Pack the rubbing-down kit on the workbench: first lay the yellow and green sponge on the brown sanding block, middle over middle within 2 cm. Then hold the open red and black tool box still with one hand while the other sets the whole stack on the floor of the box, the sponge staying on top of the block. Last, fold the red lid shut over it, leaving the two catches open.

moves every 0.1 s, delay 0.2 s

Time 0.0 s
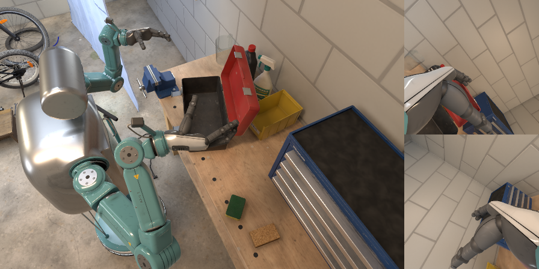C557 R509626348558483580582516445096t515488623i521606624m504606625e472684277 L456667468566489426425491434096t515512623i521394624m504394625e387742489

hold
R501502499499500500500t500505501i500495501m500495500 L501501502500500501500t500494501i500506501m500506500
R503504498498499501500 L503504505500499502500t500489501i500511501m500512500
R507509497497499501500t500503501i500495501m500495500 L508508509501497505500t500489501i500512501m500512500
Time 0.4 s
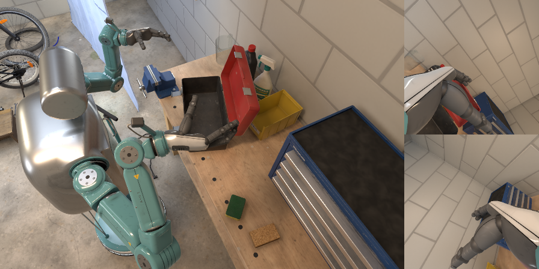C557 R509627348558484580582515444096t515490624i521603625m504604625e472684277 L456667469567490426425490434096t515509624i521398625m504397625e387741489

R512515495495499502500t500502500i500499500m500499500 L512512514502496508500t500488500i500512500m500512500
R516521493492498503500t500509502i500495501m500498500 L515517519503494511500t500488500i500511500m500512500
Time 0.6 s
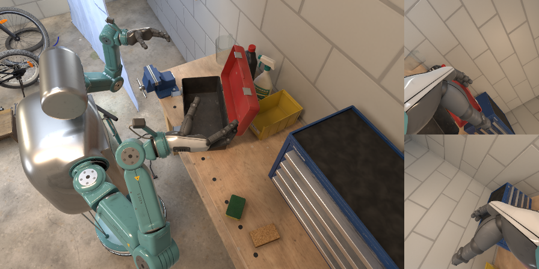C557 R511629347557486581582515445094t515492624i521600625m504601625e470685275 L458670471569494428428488432080t515501624i521406626m504405625e386741490

R520527492490497504500t500503500i500498500m500497500 L518522522503493513500t500488500i500511500m500512500
R522534490488496505500t500507501i500495501 L518526522503492515500t500487500i500511500m500512500
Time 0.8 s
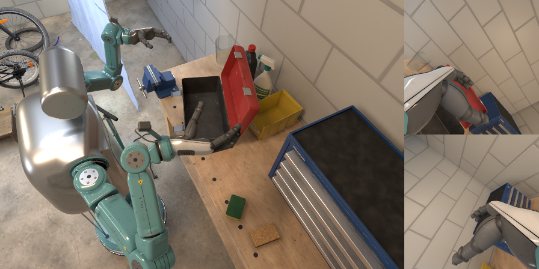C557 R513633346556491582582514445091t515494625i521599626m504601625e466686271 L460673475571499430430484430070t515496624i521412626m504410625e385739492

R523540489487496505500t500513501i500491501m500494500 L517529521503491516500t500495500i500502500m500501500
R522543489486496505500t500498499i500501499m500499500 L514531518504491517500t501482498i500511499m500505499
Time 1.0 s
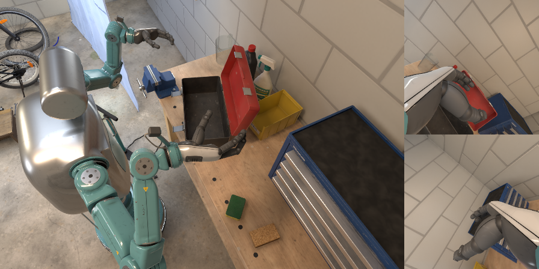C557 R519642344553503585584511447084t515499625i521596626m504599625e459687266 L465680481575511435438477425052t515487624i521420626m504419625e384737494

R520545490486497505500i500504499 L511532514504491517500t500499500i500503500m500503500
R517546491487497505500m500502500 L510532512504491517500t500494499i500506499
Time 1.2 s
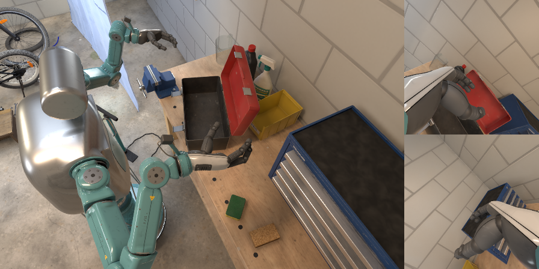C557 R523649342551510585585509448074t515505626i521592627m504596625e451685261 L468686484577519439444473421050t515484624i521420626m504418625e384735496

R515547491487496505500e482495493 L510532512504491517500t499505500i500498500
R513548492488496505500 L511532513504491516500t500503500m500501500
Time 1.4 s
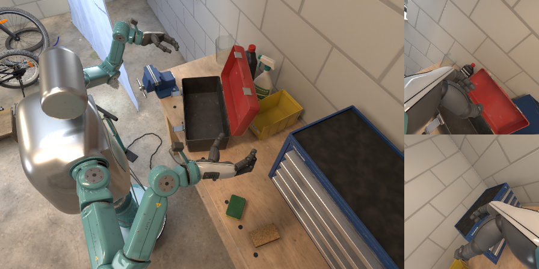C557 R527662340548523585586507449087t515496624i521598625m504598625e446682259 L470695487578533446456468416041t515480624i521425625m504422625e383734497

R511549493488497505500 L512532514504491516500
R508550495487497505500 L513532515504491517500
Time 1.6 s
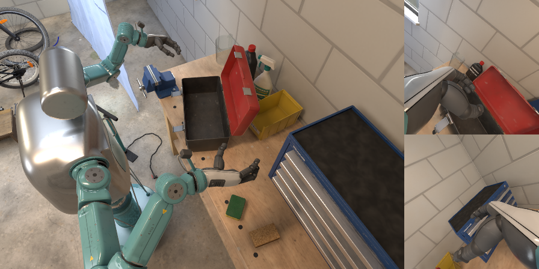C557 R530673338545532584587506451087t515496624i521598625m504598625e443682258 L473702490576544452465466413044t515482624i521423625m504423625e384732498

R506550495487497504500 L514531516503491517500
R504550496488497504500 L515531517503491517500
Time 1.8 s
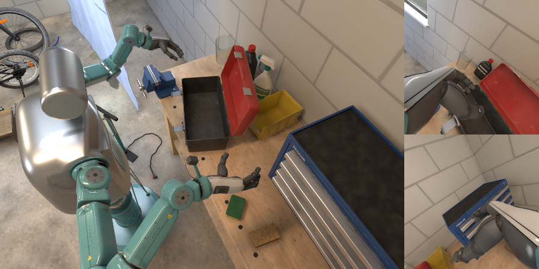C557 R531684337541541581588504453087t515496624i521598625m504598625e441681258 L475709494573554458475464410045t515483624i521423625m504423625e386730498

R503550497488497505500 L516530517504491517500
R502550497487496505500 L517531517504491516500
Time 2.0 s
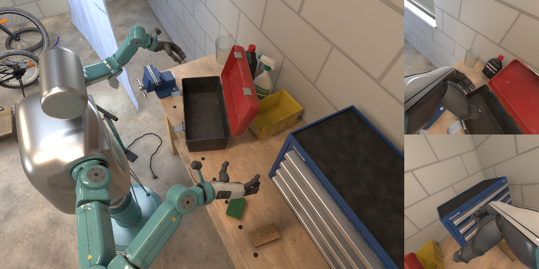C557 R532692336539547579589503454087t515496624i521598625m504598625e441680258 L478715497569561463483464408045t515483624i521423625m504423625e389728498

R501550497487496505500 L516532517504492515500
R501550497487497505500 L514534515503493513500
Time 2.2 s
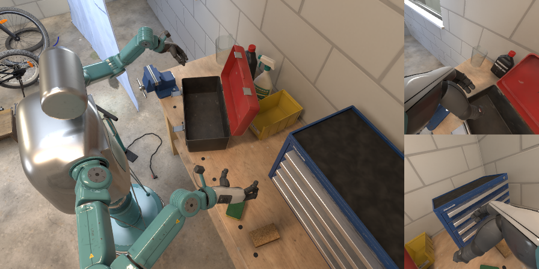C557 R532703335535556575590502457087t515496624i521598625m504598625e442680258 L481721501564571469493465407045t515483624i521423625m504423625e393727498

R501550498487497505500 L511535512503494511500
R502549498487497505500 L508534508502496507500
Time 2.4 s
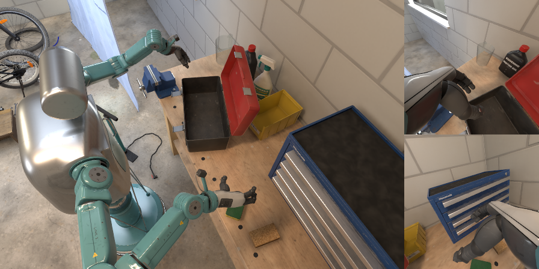C557 R532714335531564570591501459087t515496624i521598625m504598625e444681258 L484729505558577474502467406045t515483624i521423625m504423625e397726496

R503549497488497505500 L504530505501497504500
R503548497490497504500 L502524502501498502500
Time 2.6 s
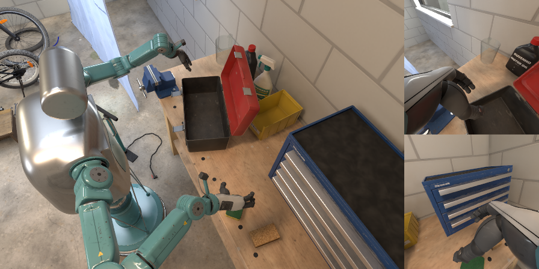C557 R532725334527571565592500461087t515496624i521598625m504598625e447683259 L486736507553581477507468405045t515483624i521423625m504423625e398727495

R503546498491497503500 L501516500
R503542499493498502500 L500509500
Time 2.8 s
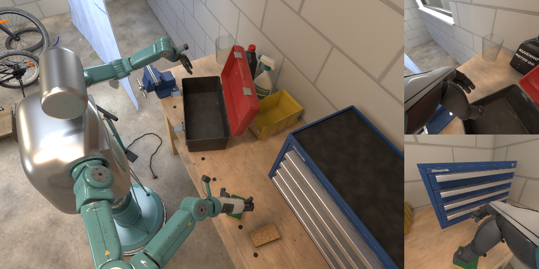C557 R533736333523577560593500463087t515496624i521598625m504598625e450686261 L486742507552582478509469405045t515483624i521423625m504423625e398729494

R503537499495499502500
R503530499
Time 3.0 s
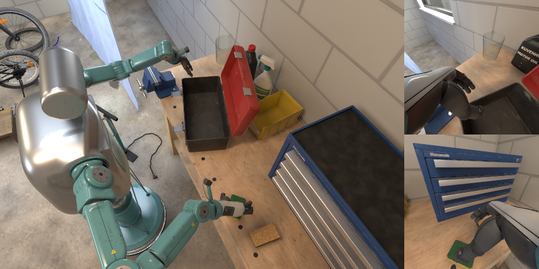C557 R534747332521581555594500465087t515496624i521598625m504598625e453689262 L486744507552582478509469405045t515483624i521423625m504423625e398730493

R502523500499500500500
R501516500
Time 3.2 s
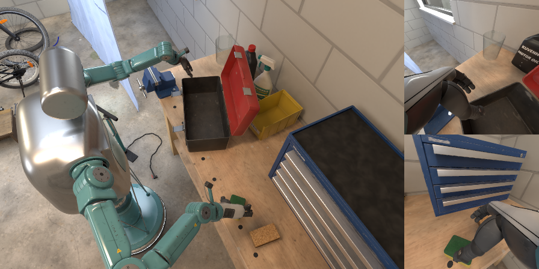C557 R534752332520582554594500465087t515496624i521598625m504598625e455692263 L486744507552582478509469405045t515483624i521423625m504423625e397730493

R501511500
R500506500
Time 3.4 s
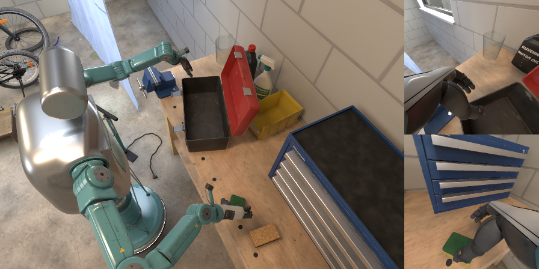C557 R534756332520582554594500465087t515496624i521598625m504598625e455693263 L486744507552582478509469405045t515483624i521423625m504423625e397730494

hold
hold
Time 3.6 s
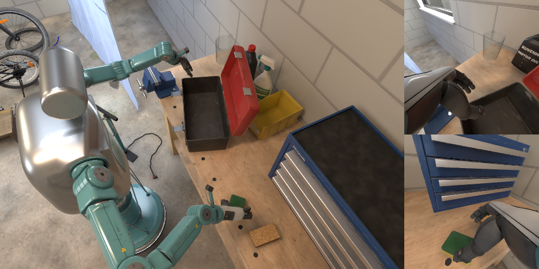C557 R534757332520582554594500465087t515496624i521598625m504598625e456694264 L486744507552582478509469405045t515483624i521423625m504423625e397730494

R500500500t500502500m500499500
R501503501t500503501i500499500
R501508503t500509501i500495501m500497500
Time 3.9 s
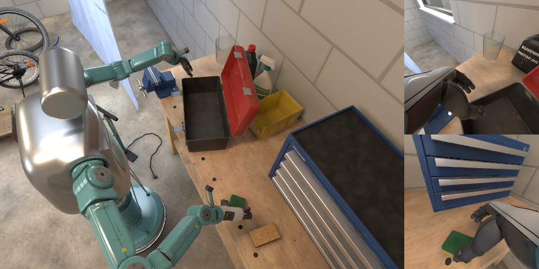C557 R534757332520582554594500465087t515496624i521598625m504598625e456694264 L486744507552582478509469405045t515483624i521423625m504423625e397730494

R501516505t500502500i500499500m500499500
R502522506t500507501i500497501m500498500
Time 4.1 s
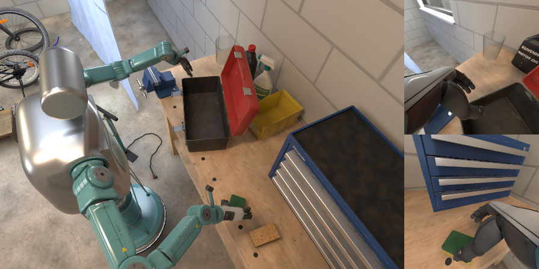C557 R534759333520582554594500465080t515501625i521596626m504596625e457695264 L486744507552582478509469405045t515483624i521423625m504423625e397730494

R503528508t500497499i500500499
R504530508500501500500
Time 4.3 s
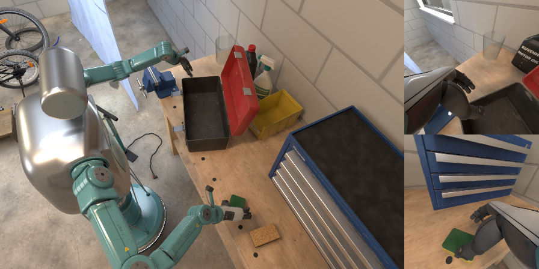C557 R535765335520582554594500465078t515502625i521595626m504596625e458698265 L486744507552582478509469405045t515483624i521423625m504423625e397730494

R503529508
R502526507
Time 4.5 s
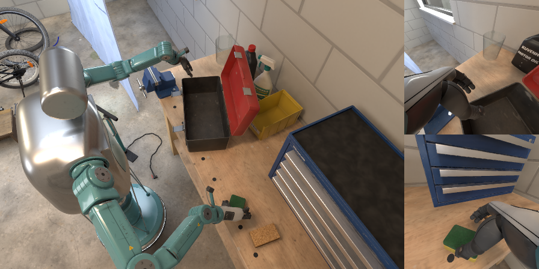C557 R536771336520582554594500465080t515500624i521595625m504595625e460702267 L486744507552582478509469405045t515483624i521423625m504423625e397730494

R502519506t500499500
R501511503
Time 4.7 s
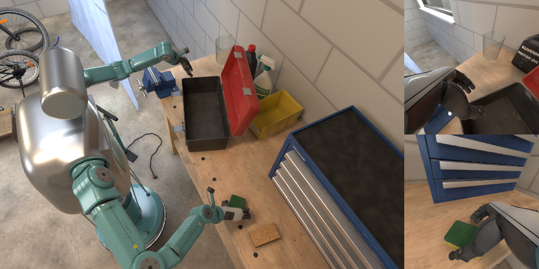C557 R536775337520582554594500465081t515499624i521595625m504595625e462706269 L486744507552582478509469405045t515483624i521423625m504423625e397730494

R501505501
hold
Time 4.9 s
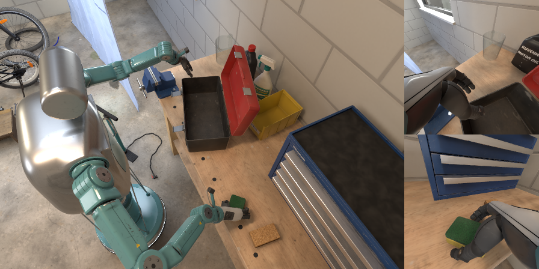C557 R536778338520582554594500465082t515499624i521595625m504595625e462708270 L486744507552582478509469405045t515483624i521423625m504423625e397730494

hold
hold
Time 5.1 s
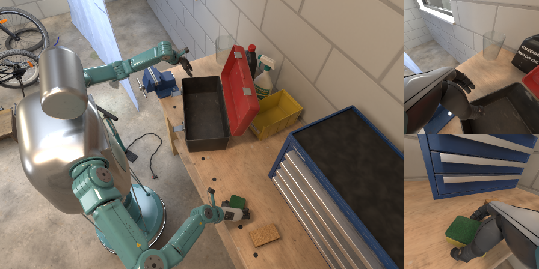C557 R537779338520582554594500465082t515498624i521595625m504595625e462708271 L486744507552582478509469405045t515483624i521423625m504423625e397730494

Rt500507500i500493500m500494500
Rt500513500i500487500m500489500
Rt500513500i500486500m500488500
Rt500502500i500498500m500499500
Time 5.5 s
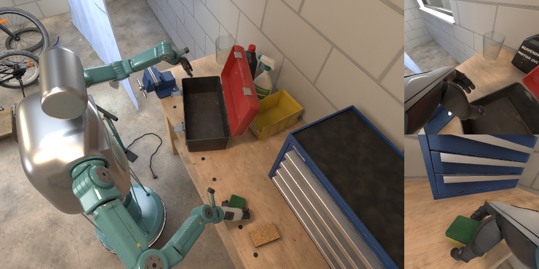C557 R537779338520582554594500465076t515501624i521592625m504592625e462708271 L486744507552582478509469405045t515483624i521423625m504423625e397730494

Rt500506500i500496500m500499500
Rt500506500i500496500m500499500
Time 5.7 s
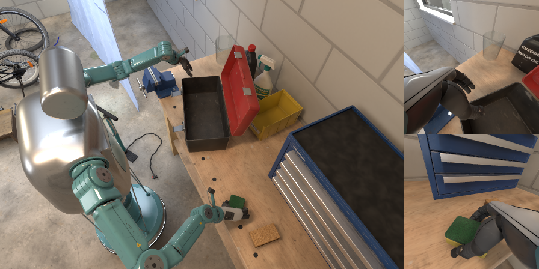C557 R537778338520582554594500465062t515508624i521585625m504586625e462708271 L486744507552582478509469405045t515483624i521423625m504423625e397730494

hold
Rt500505500m500497500
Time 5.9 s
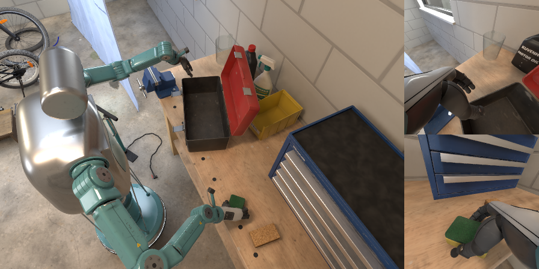C557 R537778338520582554594500465059t515510624i521583625m504586625e462708271 L486744507552582478509469405045t515483624i521423625m504423625e397730494

Rt500505500i500496500m500497500
hold
Rt500505500
Rt500505500i500496500m500497500
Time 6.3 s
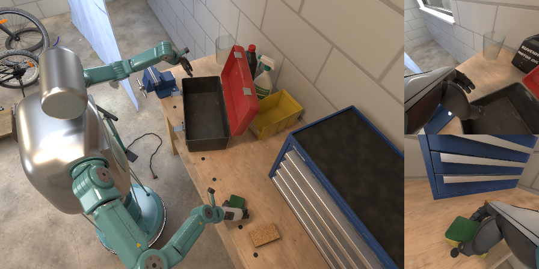C557 R537778338520582554594500465054t515513624i521581625m504583626e462708271 L486744507552582478509469405045t515483624i521423625m504423625e397730494

R500497500
R501492499t500505500
R503485497i500497500
R504481495500501500500i500497500
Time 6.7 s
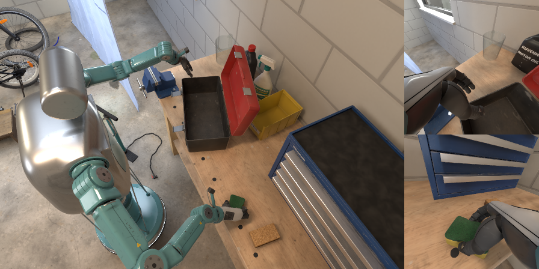C557 R537778338520582554594500465053t515513625i521580625m504582626e462707270 L486744507552582478509469405045t515483624i521423625m504423625e397730494

R506477492500503500500
R509476491500505500500
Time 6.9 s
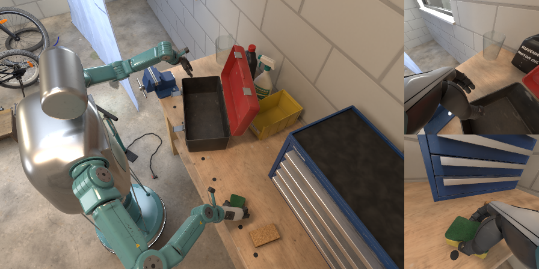C557 R537774337521582554593500464052t515514625i521579625m504582626e462705269 L486744507552582478509469405045t515483624i521423625m504423625e397730494

R511478488500507500500t500503500i500498500
R512483486500510500500t500502500i500499500
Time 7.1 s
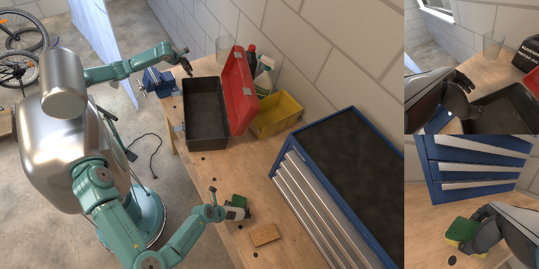C557 R539768335523582553592500461052t515514625i521579625m504582626e461703268 L486744507552582478509469405045t515483624i521423625m504423625e397730494

R514489484500514500500
R516493483500516500500
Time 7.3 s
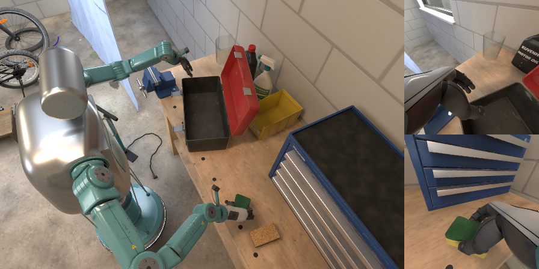C557 R541765333525582552590500457052t515513625i521579625m504582626e461702268 L486744507552582478509469405045t515483624i521423625m504423625e397730494

R516496483500517500500e508504507
R516498483500518500500t501504500i500498500e509504508
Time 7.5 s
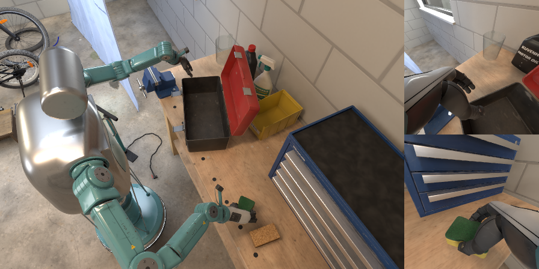C557 R545763329531582549585500447053t515513625i521580626m504582626e462702269 L486744507552582478509469405045t515483624i521423625m504423625e397730494

R517498483500518500500i500497500m500498500
R517498483499518500500t500505499
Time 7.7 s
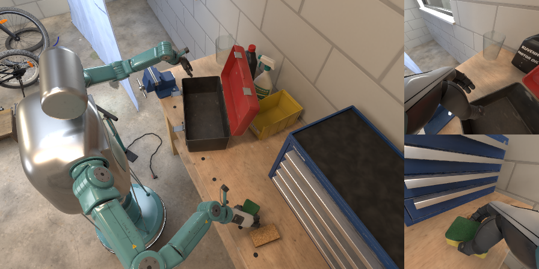C557 R548762326536582545577500437053t515513625i521580626m504582626e464703270 L486744507552582478509469405045t515483624i521423625m504423625e397730494

R517498483499518500500
R517498483500518500500m500498499
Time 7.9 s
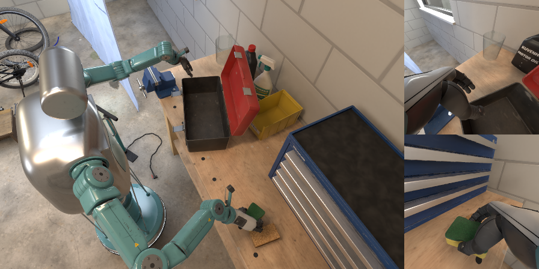C557 R552762322542582540568500427053t515513625i521579626m504582626e466704272 L486744507552582478509469405045t515483624i521423625m504423625e397730493

R516498484500518500500t500503500i500498500
R515498485500516500500t500502500
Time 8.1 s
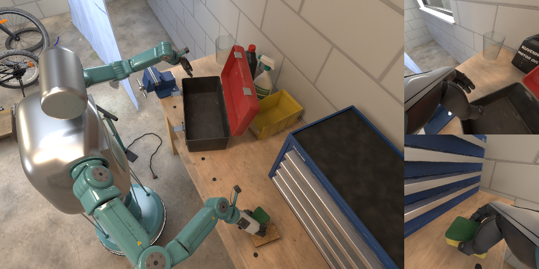C557 R557761317548582532555500417052t515514624i521579626m504582626e468706275 L486744507552582478509469405045t515483624i521423625m504423625e397730493

R512499487500514500500i500499500
R510499490499511499500m500499500
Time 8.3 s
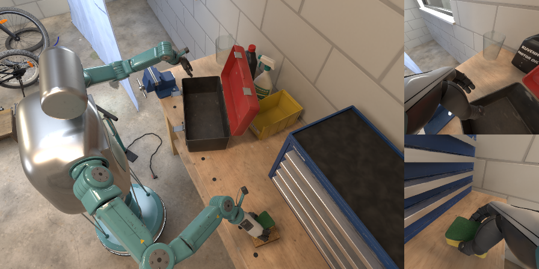C557 R560761314550582527547500412052t515513624i521579626m504581625e470708277 L486744507552582478509469405045t515483624i521423625m504423625e397730493

R507499494499507499500t500502500
R505499496500505500500
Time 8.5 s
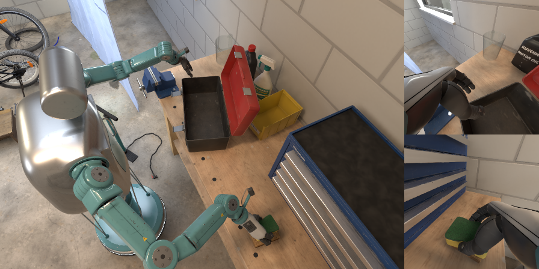C557 R562761311553582522538501408053t515513624i521579626m504581625e472710280 L486744507552582478509469405045t515483624i521423625m504423625e397730493

hold
Rt501504500i500498500
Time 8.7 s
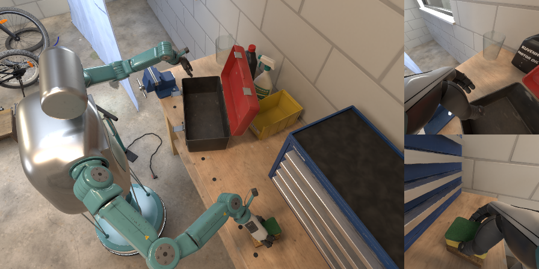C557 R564760310554582520534500406053t515512624i521580626m504582625e472710281 L486744507552582478509469405045t515483624i521423625m504423625e397730493

Rt501505500i500497500m500498500
Rt501506500
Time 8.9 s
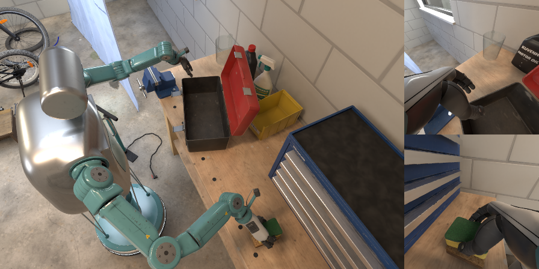C557 R564760310554582519533500405054t515512624i521580626m504582625e473710281 L486744507552582478509469405045t515483624i521423625m504423625e397730493

hold
R500502500t500504500
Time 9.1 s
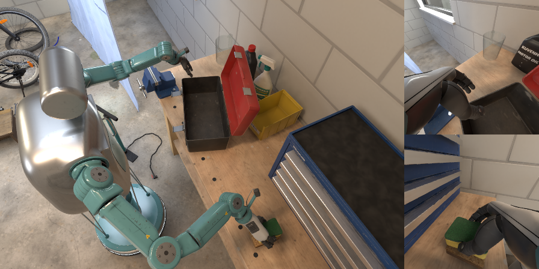C557 R564760310554582519533500406053t515513625i521579626m504582625e473710281 L486744507552582478509469405045t515483624i521423625m504423625e397730493

R500504500
R500508500t500502500i500498500
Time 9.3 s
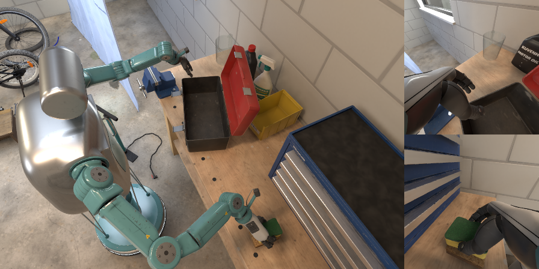C557 R564760310554582519533500406052t515514625i521579626m504582625e473710281 L486744507552582478509469405045t515483624i521423625m504423625e397730493

R500514499
R501517499i500499500
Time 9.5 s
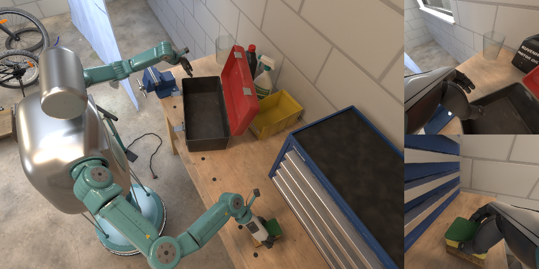C557 R564761310554582519533500406052t515513625i521579626m504581625e473711281 L486744507552582478509469405045t515483624i521423625m504423625e397730493

R501518500m500499500
R501515500
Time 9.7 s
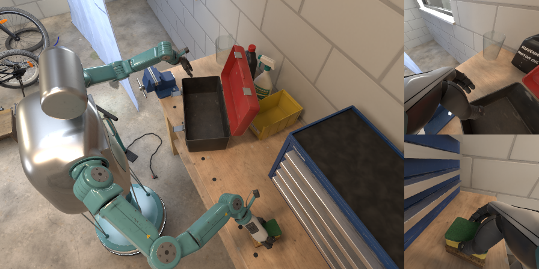C557 R564766309554582519533500406053t515513625i521579626m504581625e473712282 L486744507552582478509469405045t515483624i521423625m504423625e397730493

R500511500
R500506500
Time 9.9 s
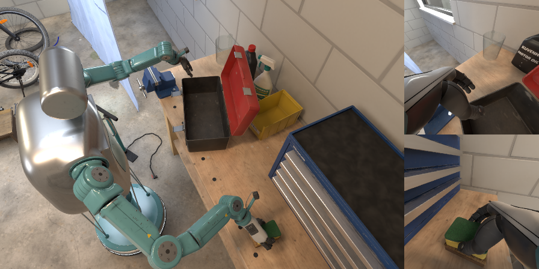C557 R564769309554582519533500406053t515513625i521580626m504582626e473714283 L486744507552582478509469405045t515483624i521423625m504423625e397730493

hold
hold
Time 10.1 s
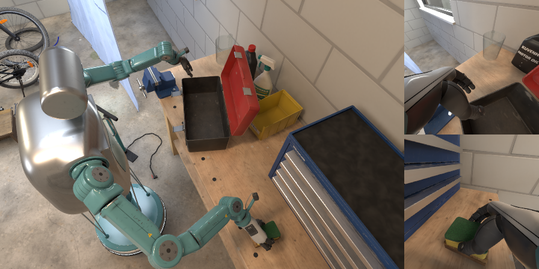C557 R564771309554582519533500406053t515513625i521580626m504582626e473714283 L486744507552582478509469405045t515483624i521423625m504423625e397730493

hold
Rt500502500i500499500m500500499 Lt500495500i500505500m500505500
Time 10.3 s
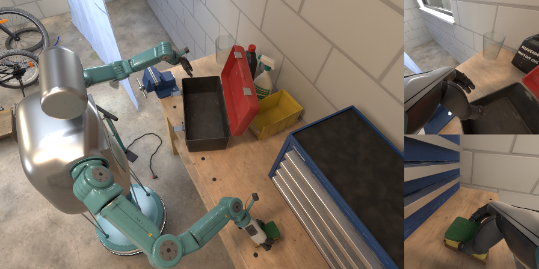C557 R564771309554582519533500406053t515513625i521580626m504582626e473715283 L486744507552582478509469405045t515483624i521423625m504423625e397730493

Rt500495500i500507500m500506500 Li500510500
Rt500487500i500514500m500512500 Li500505500m500505500
Rt500485500i500515500m500513500 Lt500496500i500505500m500505500
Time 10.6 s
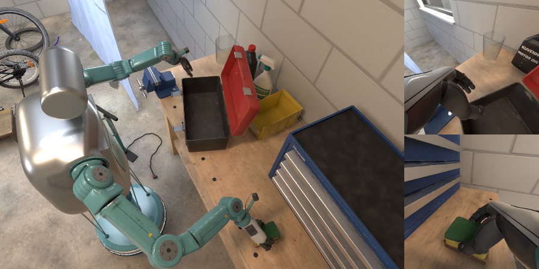C557 R564771309554582519533500406056t515511625i521581626m504583625e473715283 L486744507552582478509469405038t515480624i521427625m504426625e397730493

Ri500511499 Lm500505500
Lt500497500i500503500
